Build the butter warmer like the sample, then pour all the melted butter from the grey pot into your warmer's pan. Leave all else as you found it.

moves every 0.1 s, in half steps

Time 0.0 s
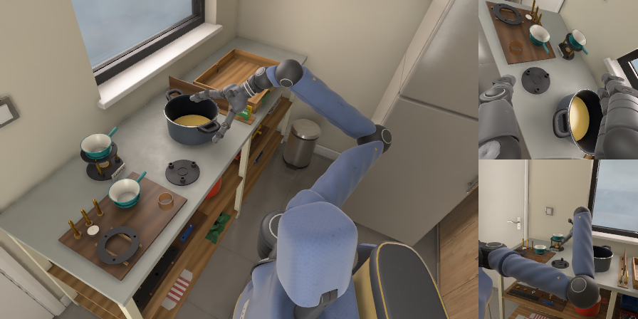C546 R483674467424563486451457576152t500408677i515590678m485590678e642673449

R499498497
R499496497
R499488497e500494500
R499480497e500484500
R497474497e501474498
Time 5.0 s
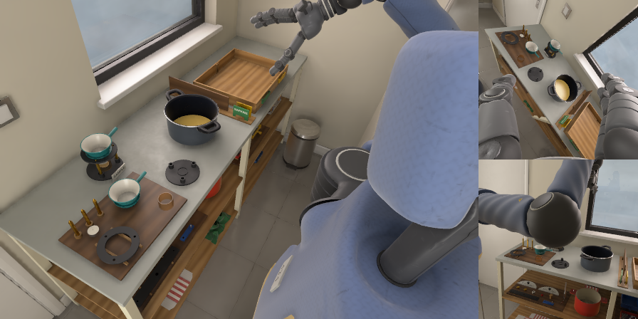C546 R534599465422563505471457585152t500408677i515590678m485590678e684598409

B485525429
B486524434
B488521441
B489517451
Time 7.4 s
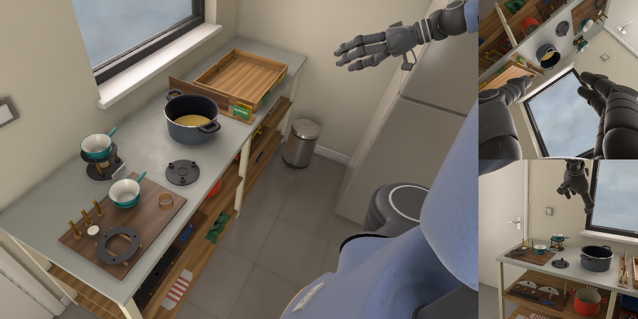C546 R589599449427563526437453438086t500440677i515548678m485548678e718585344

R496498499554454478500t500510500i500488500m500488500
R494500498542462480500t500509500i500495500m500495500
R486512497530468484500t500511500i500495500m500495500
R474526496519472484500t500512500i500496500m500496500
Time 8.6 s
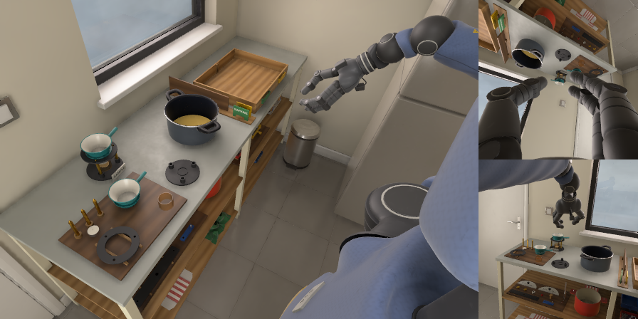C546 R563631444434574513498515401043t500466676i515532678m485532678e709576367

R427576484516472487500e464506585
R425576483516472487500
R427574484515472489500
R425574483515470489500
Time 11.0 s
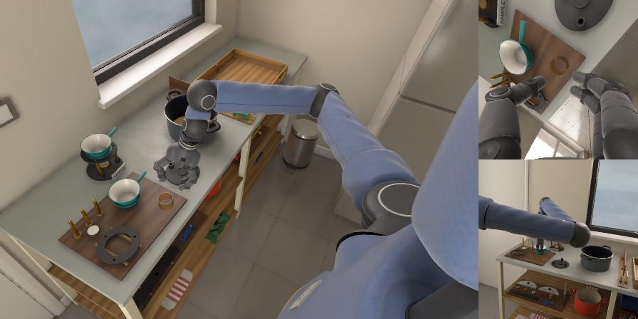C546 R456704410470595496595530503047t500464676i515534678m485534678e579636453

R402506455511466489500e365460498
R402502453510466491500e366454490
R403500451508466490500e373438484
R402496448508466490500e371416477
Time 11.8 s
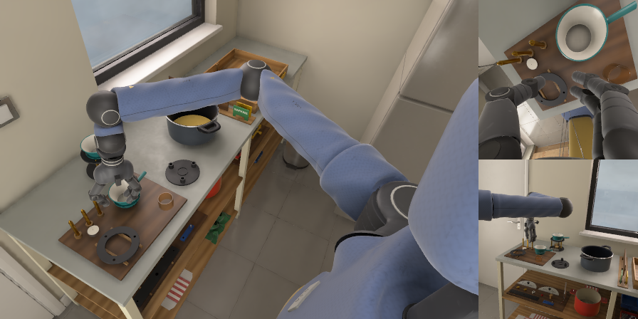C546 R413705389488599497583512555047t500464676i515534678m485534678e519615440

R410488451506466490500
R421486454506466490500
R436488460506468491500
R455490472505474493500e428346431
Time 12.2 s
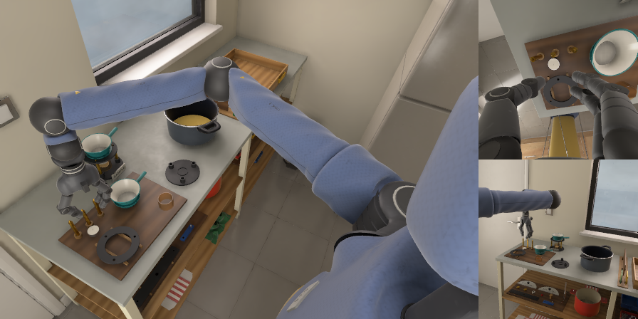C546 R396703379497600499566503575047t500464676i515534678m485534678e496607425

R472492483502482494500e440286418
R485488494503488497500e462340438
hold
R499494502
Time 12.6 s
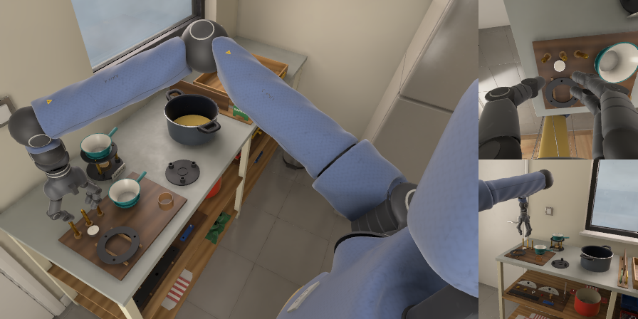C546 R392702377500600501559499581047t500464676i515534678m485534678e488579414

hold
hold
hold
R501496492500500500500
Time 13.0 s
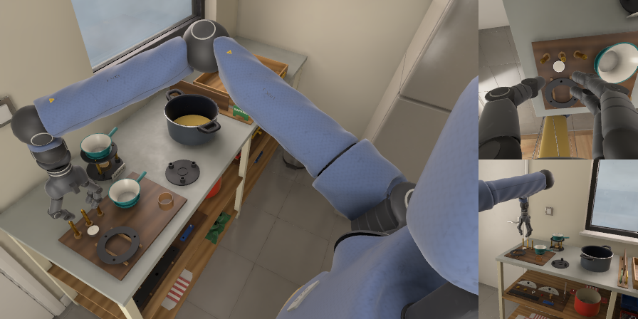C546 R392703377500600500559500580047t500464676i515534678m485534678e488580414

R504494491
hold
hold
hold
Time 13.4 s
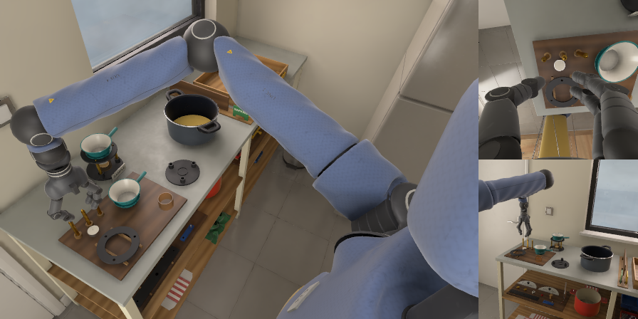C546 R392702377500600500559500580047t500464676i515534678m485534678e488579414

hold
R499522497
R499548497
R500568500500502500500
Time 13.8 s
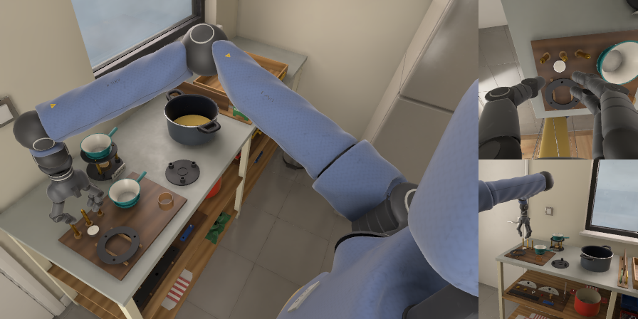C546 R392706377500600500559500580047t500464676i515534678m485534678e487583414

R499578502
R502580501500502500500
R503574499
R501562498
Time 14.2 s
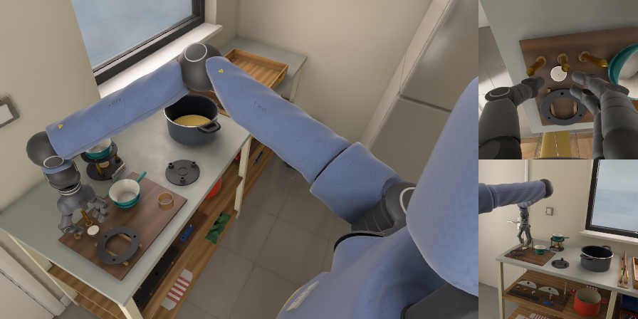C546 R392726378501600500561500579047t500464676i515534678m485534678e485594414

R501552496
R501538498
R501524498
R501510498
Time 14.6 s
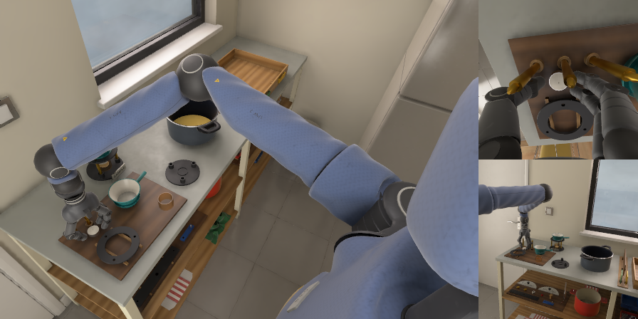C546 R392735378500600500561500580047t500464676i515534678m485534678e483601414

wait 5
R501498498
hold
hold
R501496498t500503500i500496500m500496500
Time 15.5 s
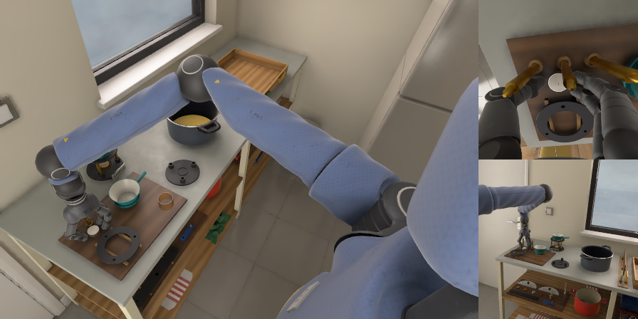C546 R392736378500600500561500580047t500464676i515534678m485534678e484601414

Rt500504500i500495500m500495500
Ri500495500m500495500
Rt500504500i500495500m500495500
Rt500504500i500495500m500495500
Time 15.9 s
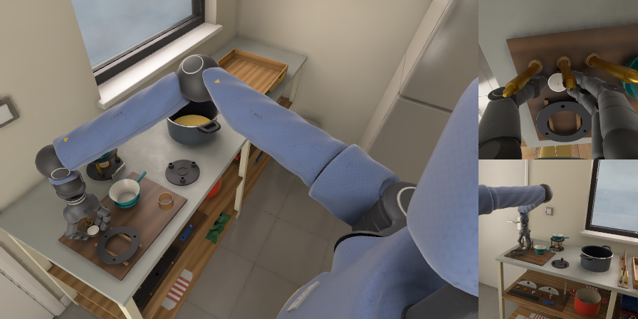C546 R392735378500600500561500580036t500469676i515528678m485528678e484601414

Ri500495500m500495500
Rt500504501i500495500m500495500
Rt500499500i500499500m500495500
Ri500501500m500499500
Rt500503499i500497499m500499499
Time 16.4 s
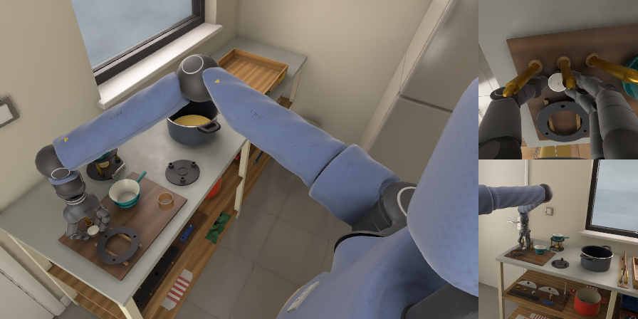C546 R392735378500600500561500580032t500470677i515525678m485523678e484601414

Rt500508499i500495499m500497499
Rt500506499i500496499m500498499
Ri500496499m500497499
Rt500505499i500495499
Rm500496499
Rt500506498
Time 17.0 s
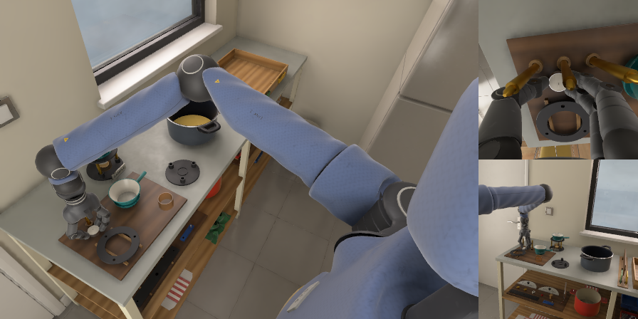C546 R392735378500600500561500580029t500472677i515525678m485524678e484601414

Ri500494498
R501494498
R501478496m500495499
R503458497
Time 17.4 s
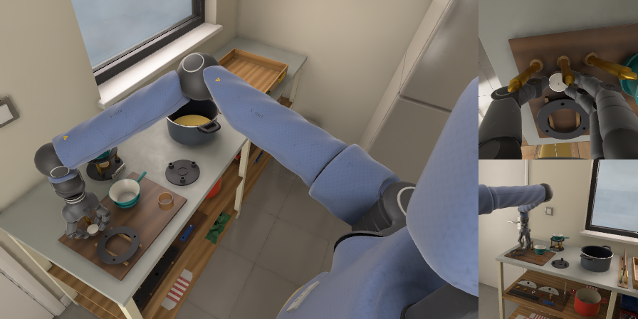C546 R392733378500600500561500580029t500472676i515524678m485523678e484600414

R511438494
R524430494t500507498
R541438516500502500500e535458525
R555454545500506500500t500508498i500493499
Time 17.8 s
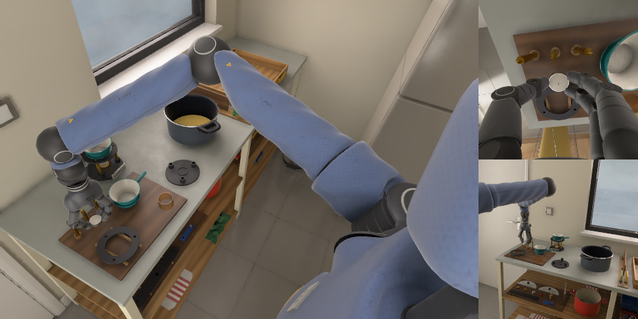C546 R399719381499600500562500579029t500472676i515524678m485523678e490590418

R564466566500506500500
R563474574499506497500i500493498m500495498
R565478575499506497500
R564480572500506500500
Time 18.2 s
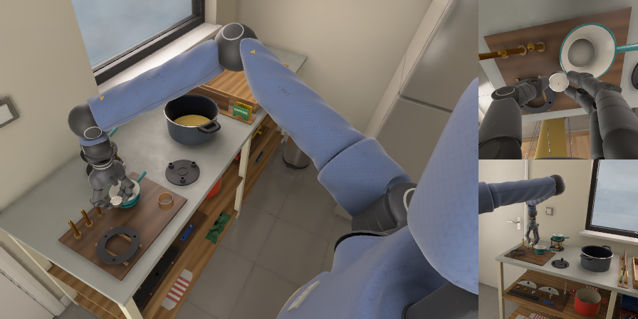C546 R413714398500600500565500576028t500473676i515524678m485523678e506586430

R565484575500508500500
R565488575501508498500e570494536
R567492576501506498500e564492529
R565494575501506498500
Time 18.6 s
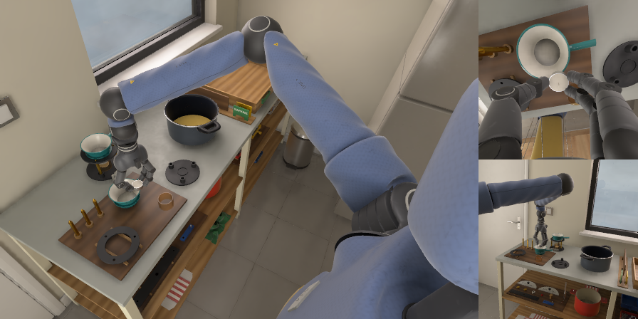C546 R427712416500600500569500572028t500473676i515524678m485523678e523583439

R565500575501508498500
R566508578501508498500
R565512575500506500500
R563516574500506500500
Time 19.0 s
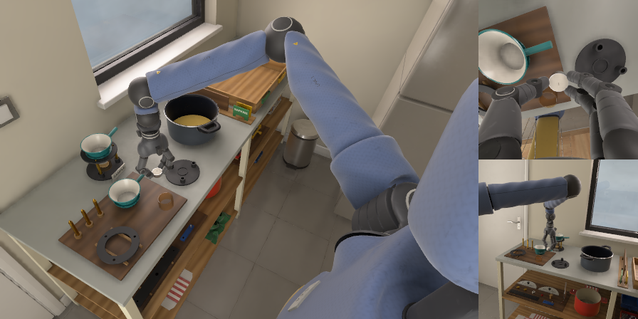C546 R441715434500600499573501568028t500473676i515524678m485523678e539585446

R564522572503506499500e559514519
R564528572503506499500e554516517
R562528572500508500500e552522516
R559528568500508500500e552522514
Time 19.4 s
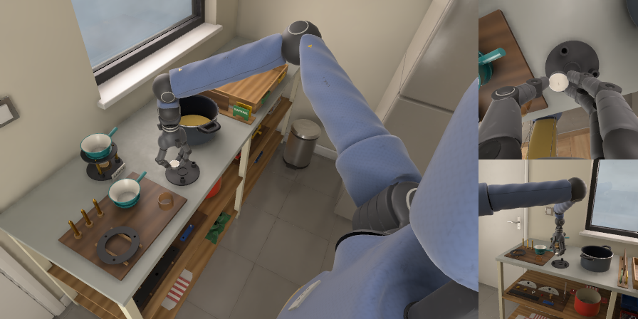C546 R454722451500600499577500564028t500473676i515524678m485523678e552588450

R545530550e535522509
R526528527502502501500
R509516510
R502504501
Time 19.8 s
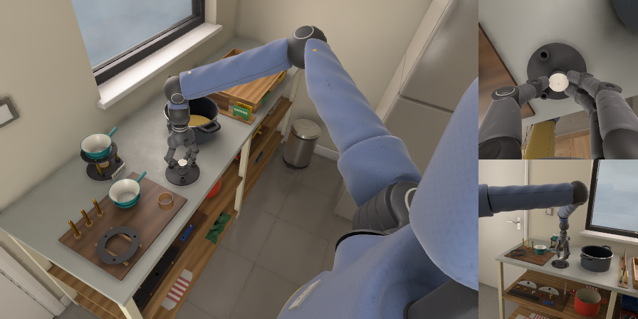C546 R459727457500600500578500563028t500473676i515524678m485523678e557592452

hold
hold
hold
hold
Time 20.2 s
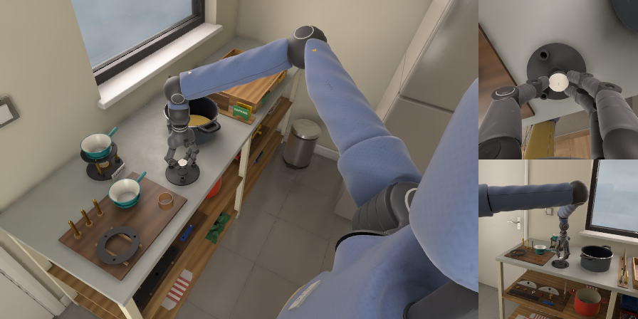C546 R459727457500600500578500563028t500473676i515524678m485523678e557592452

R499516491
R499532487500502500500
R499528491
R498512495
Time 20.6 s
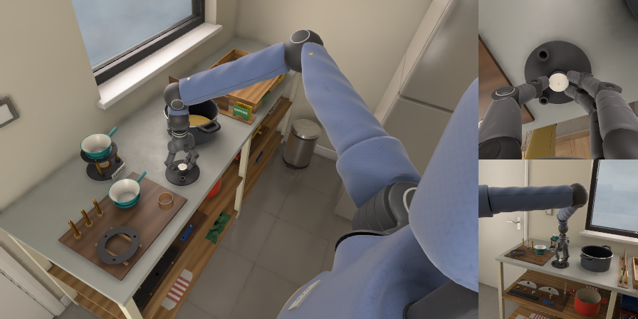C546 R459733456500600500578500562028t500473676i515524678m485523678e556595452

R500506496
R501504496
hold
R501500498
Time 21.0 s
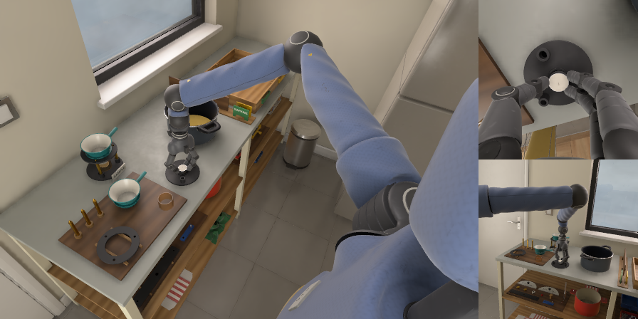C546 R459734455500600500578500562028t500473676i515524678m485523678e556596452

R501502498
hold
R500500496
R500500496
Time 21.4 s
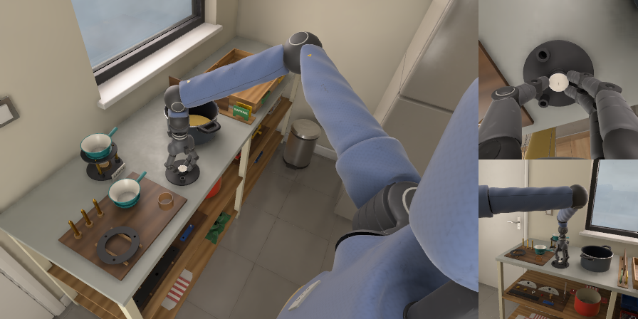C546 R459735455500600500578500562028t500472676i515524678m485523677e555596452

hold
R501498498
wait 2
Rt500504499i500497499m500498500
Rt500501500i500500501m500500501
Rt500499500i500502500m500502500
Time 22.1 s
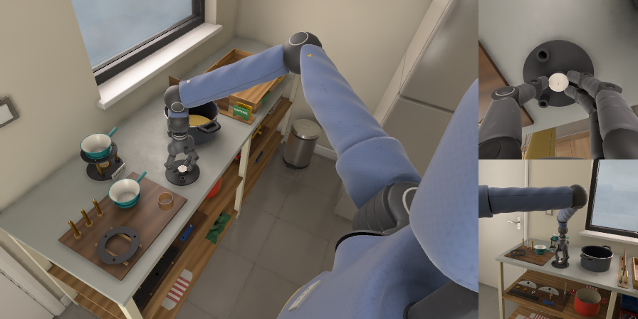C546 R459735455500600500578500562030t500471677i515525679m485523678e555596452

Rt500498500i500503500m500503500
hold
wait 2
Rm500502500
Ri500501500
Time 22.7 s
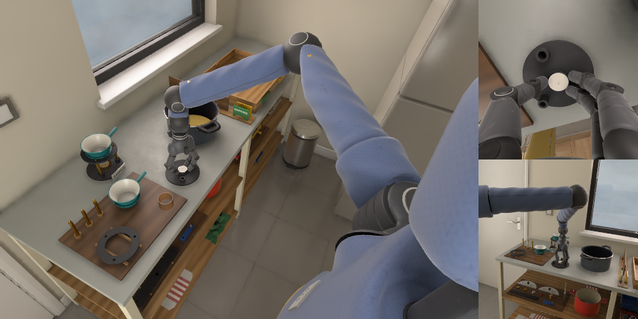C546 R459735455500600500578500562035t500470677i515528678m485526677e555596452

hold
Rm500502501
R501484498t500493500i500508500m500509501
R500458496
R497444481504498501500
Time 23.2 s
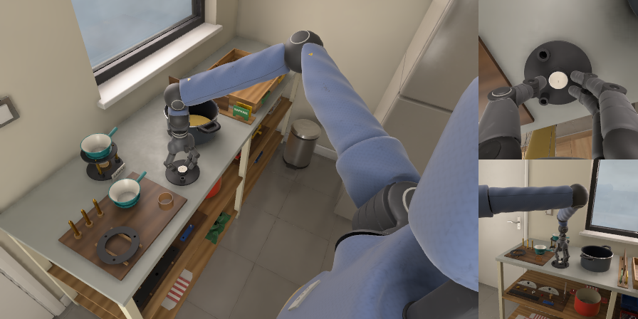C546 R459731455500600500578500562046t500465677i515534679m485533678e557594452

R493448458508494507500
R486458432513490511500e515478500
R481470411516486515500e509484499
R477478401517484517500e503492499
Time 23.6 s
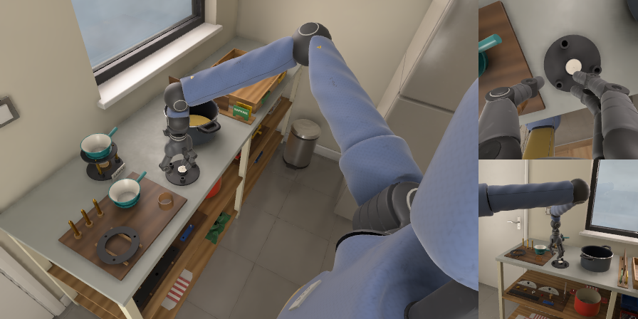C546 R456723442491599509573501568050t500463677i515536679m485536678e560589452

R480482398517484517500e498496499
R479480399517484517500e490498498
R479480399519484518500e482498497
R482484409515486517500e474504496
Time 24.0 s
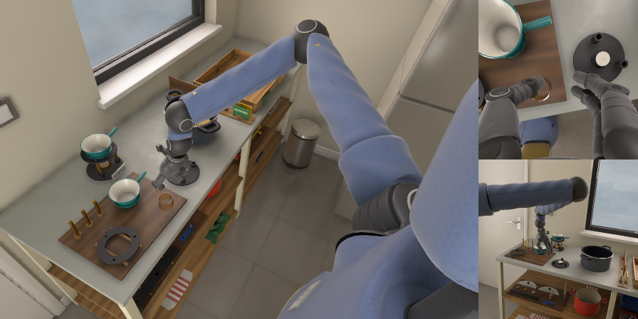C546 R452719421476595520564500577050t500463677i515536679m485536678e556587451

R486486428512488513500e478500496
R492490454507492509500e488504497
R497496480
hold
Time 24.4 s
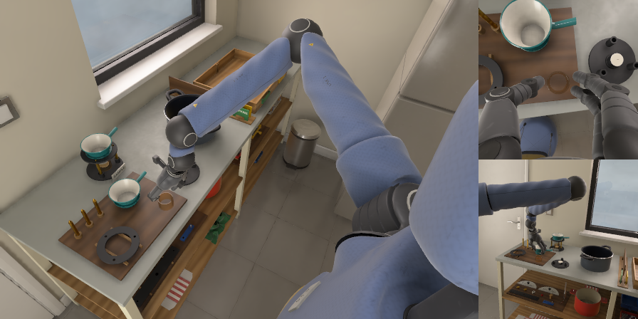C546 R449717411468592524560500580050t500463677i515536679m485536678e552587450

hold
hold
R501522496t500492500i500507500m500508500
R504546495t500487500i500512500m500513500
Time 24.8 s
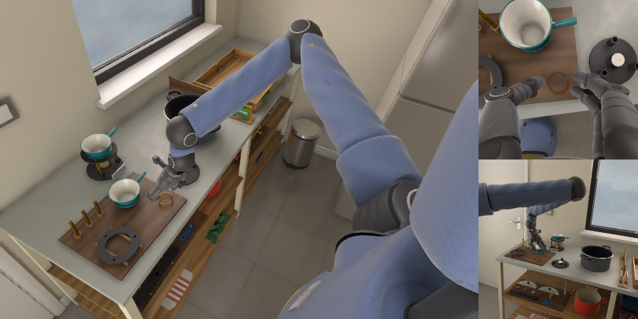C546 R449719411468592523559500580053t500461677i515537679m485537678e552588450

R503554497
R501546498502500501500
R501536496
R500524496e497516501
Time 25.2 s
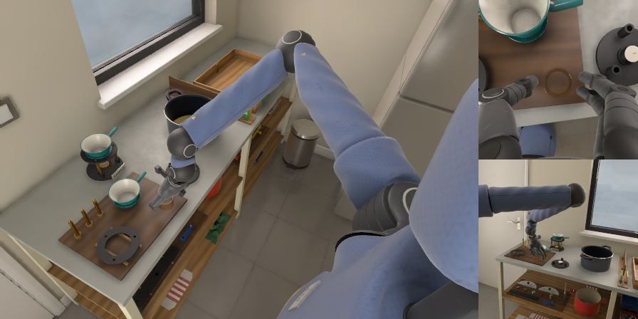C546 R450729411468592524559500580074t500450677i515547679m485548678e550596451

R501512496
hold
hold
hold
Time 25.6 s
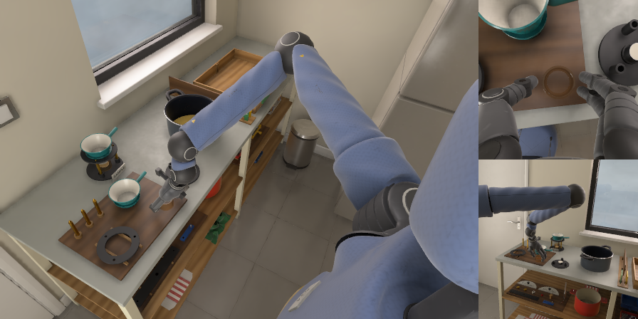C546 R450732410468592524559500580075t500450677i515548679m485548678e549596451

Rt500505500i500495500m500495500
hold
Rt500505500i500495500m500495500
Rt500505500i500494500m500495500
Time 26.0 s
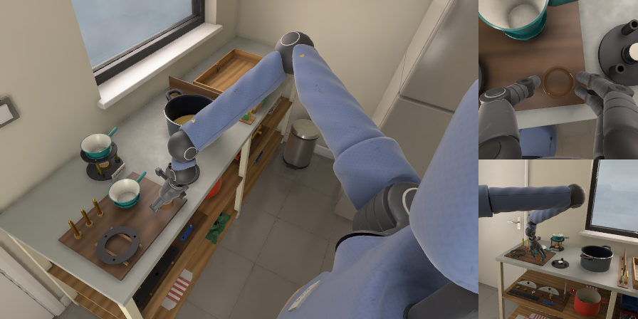C546 R450732410468592524559500580065t500455677i515543679m485544678e549596451

Rt500505500i500494500m500495500
Rt500505500i500494500m500494500
Rt500505500i500494500m500494500
Rt500505500i500494500m500494500
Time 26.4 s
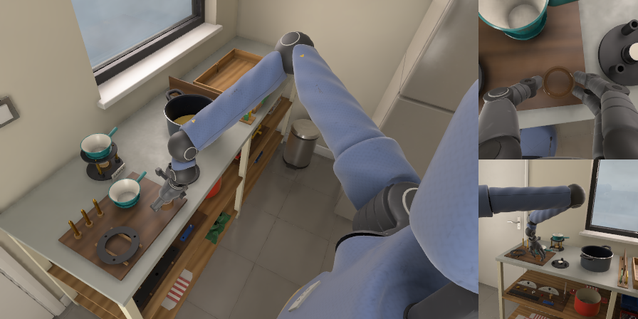C546 R450732410468592524559500580053t500461677i515536679m485537679e549596451

Rt500502500i500494500m500494500
Rt500500499i500499499m500494499
Rt500504499i500497499m500498499
Rt500509498i500495498m500497499
Rt500513497i500492498m500494498
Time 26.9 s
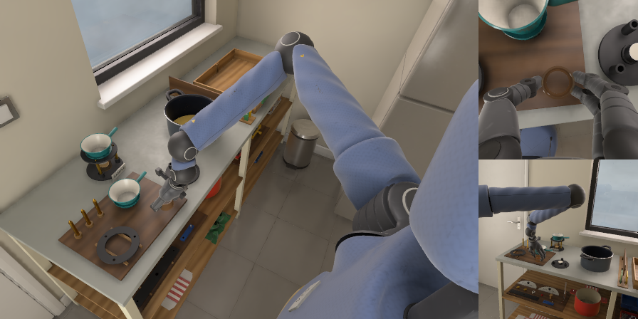C546 R450732410468592524559500580051t500461677i515535678m485535678e549596451

Ri500491498m500493498
Rt500511498
hold
hold
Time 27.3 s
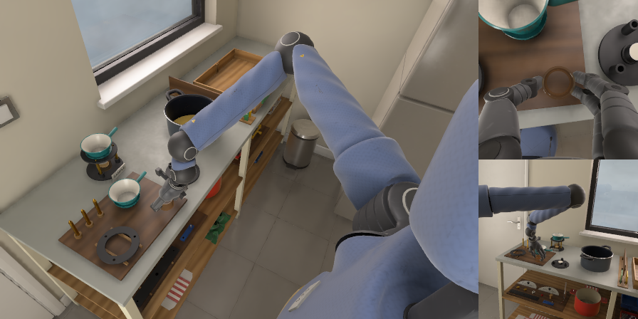C546 R450732410468592524559500580049t500463676i515535678m485534678e549596451

R501480503500502500500
R503462514500506500500
R511456539500512500500
R518458563500520500500
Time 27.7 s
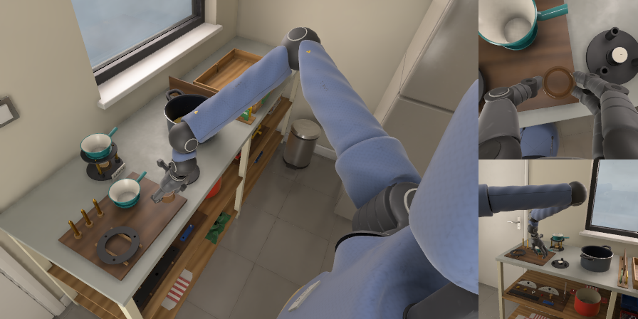C546 R451725417469592526565500576049t500463676i515535678m485534678e553593451

R520464579500524500500e547480506
R521472583500526500500
R521482588502526501500
R521492588502526501500
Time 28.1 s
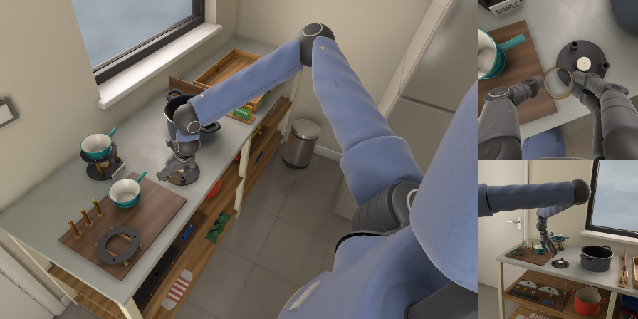C546 R456721437475592531578501562049t500463676i515535678m485534678e563590452

R520496590502526501500e526506504
R521498583500524500500e523502502
R517508560500518500500
R510516534503510499500
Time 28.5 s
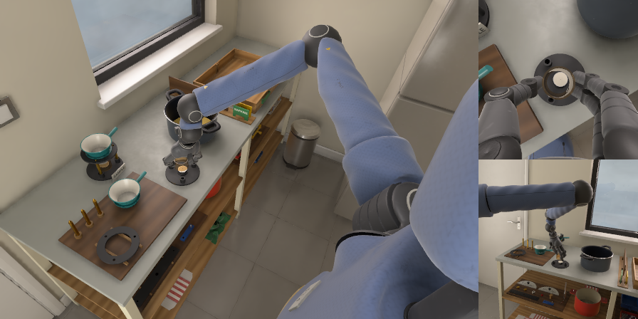C546 R459722453480592534587501549049t500463676i515535678m485535678e568591453

R502510512503504499500
R500502500502502501500
hold
hold
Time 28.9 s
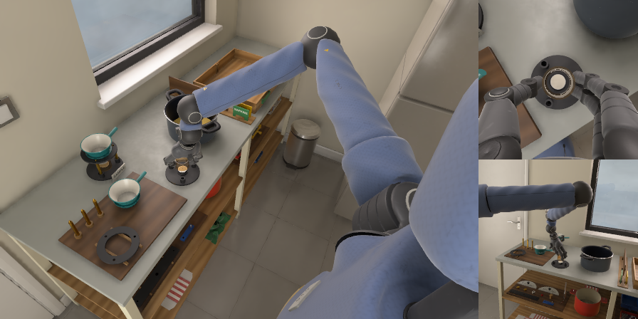C546 R459724454480591535588501548049t500463676i515535678m485535678e568592453

hold
hold
R500512496
R500526496
R501526496
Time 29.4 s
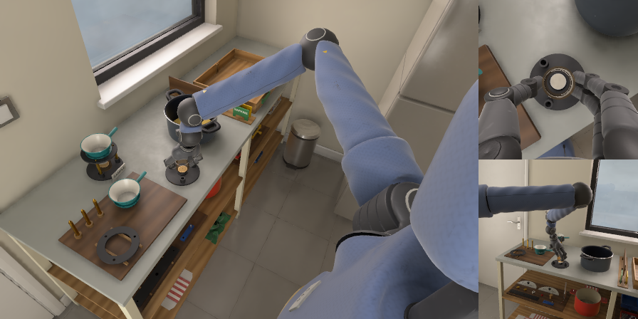C546 R459727454480591535588500548049t500463676i515535678m485534678e566594453

R501518498e505532504
R501512496e511534504
R501508496e509532504
R500504496
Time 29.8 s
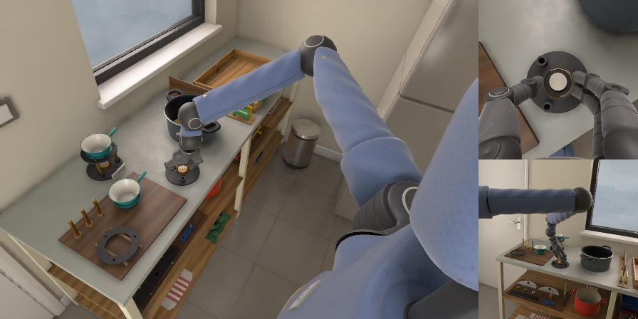C546 R460731454480591535588500548049t500463676i515535678m485535678e568599454

R501502498
R499502497
R500504496
hold
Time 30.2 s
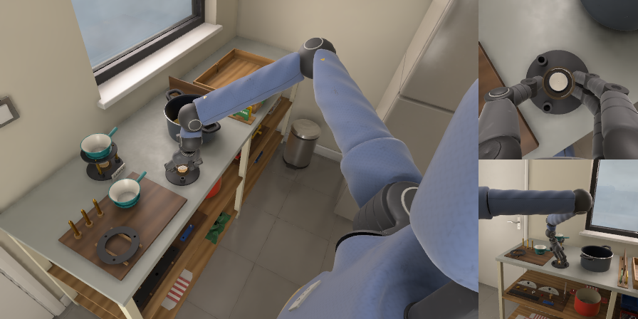C546 R459733454480591535588500548049t500463676i515535678m485534678e567601454

R501496498
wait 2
Rt500508499i500493499m500494499
Rt500503500i500498500m500498500
Rt500499500i500501500m500501500
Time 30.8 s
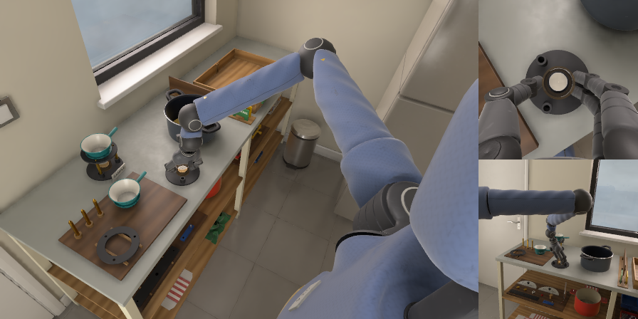C546 R459733454480591535588501548051t500462677i515535679m485535678e568601454

Rt500498500i500502500m500502500
Rt500497500i500503500m500503500
Rt500496500i500504500m500504500
Ri500505500m500505500
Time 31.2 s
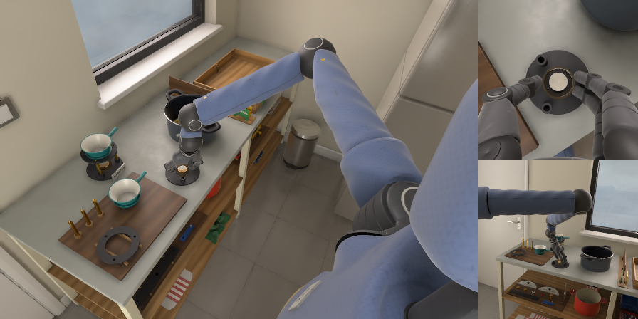C546 R459732454480591535588501548058t500458677i515539679m485539678e568601454

hold
hold
hold
R501494498
R501474498
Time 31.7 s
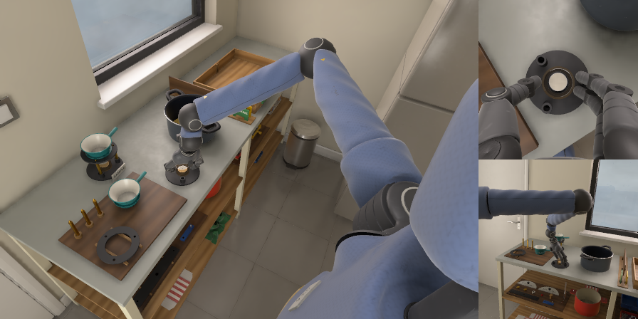C546 R460732454480591535588500548062t500457677i515542678m485541678e568600454

R500452496
R500444496
R501452496
R501472498
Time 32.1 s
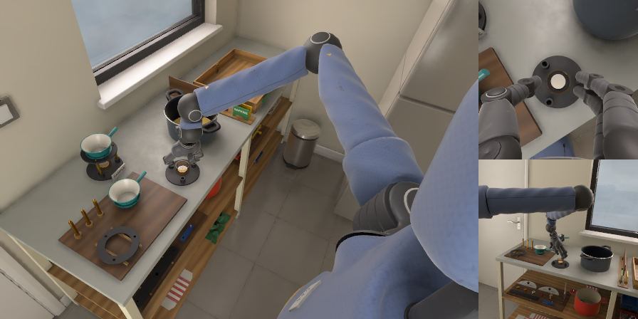C546 R460721454480591535588501548062t500457677i515542678m485541678e570596454

R501488498
hold
hold
R487490480508498507500t500505500i500495500m500496500
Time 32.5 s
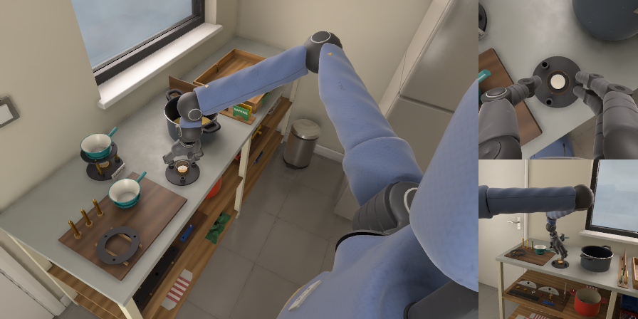C546 R459721454479591536588501548062t500457677i515542678m485541678e570596454

R473482459515496512500t500512500i500487500m500488500e487502499
R464478445521494517500t500513500m500488500e473500498
R458478438524494522500t500511500i500489500m500488500e467504498
R457478436525494523500t500504499i500497499m500497499
